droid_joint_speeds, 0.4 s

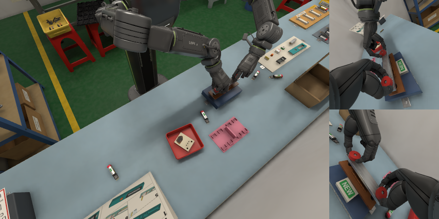R joints 117 14 -123 103 69 -52 90, 539 18 99, 1 0 -100, 98 18 1, 19, tips 3 23 103, 21 53 105, 5 56 105, -9 34 50, -18 33 45. L joints 97 46 -102 89 121 -54 -46, 549 141 98, 0 0 -100, -20 98 0, 21, tips 15 -23 104, 20 -57 105, 5 -57 105, -8 -33 50, -18 -33 45. Torso joints 646. Base. Camera 703 -425 675, -36 28 -89, 63 77 -1

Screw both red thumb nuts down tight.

[0.00, 0.00, 0.00, 0.00, 0.00, 0.00, 0.00, 0.94, 0.009, 0.005, -0.002, 0.000, 0.000, 0.000, 0.000, 0.000, 0.000, 0.000, 0.003, -0.004, -0.001, 0.003, -0.001, 0.00, 0.00, 0.00, 0.00, 0.00, 0.00, 0.00, 0.93, -0.005, -0.001, 0.001, 0.001, -0.002, 0.002, 0.000, 0.000, 0.000, 0.000, -0.002, -0.004, -0.001, -0.003, -0.005, 0.000, 0.000, 0.000, 0.000]
